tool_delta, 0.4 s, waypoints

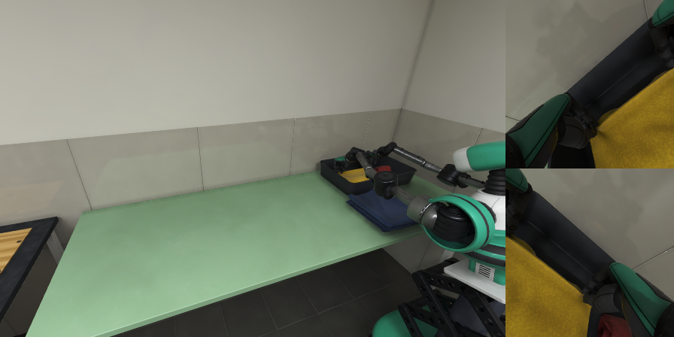R 775 703 1445, -4 99 9, -41 -10 90, 0, tips 14 42 125, 21 53 126, 4 53 126, -13 47 121, -28 49 109. L 585 701 1375, -3 99 10, 27 11 -96, 0, tips 14 -38 124, 22 -50 126, 2 -50 125, -12 -47 122, -28 -49 110. Base. Camera 774, 0 45 89, 100 -1 0

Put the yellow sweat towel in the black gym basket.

R499500500499501502532t501480500i500519499m501517499r500518500l501522500 L500500500500500499532t502517500i499479500m502479500r499480500l500481500 B500500500
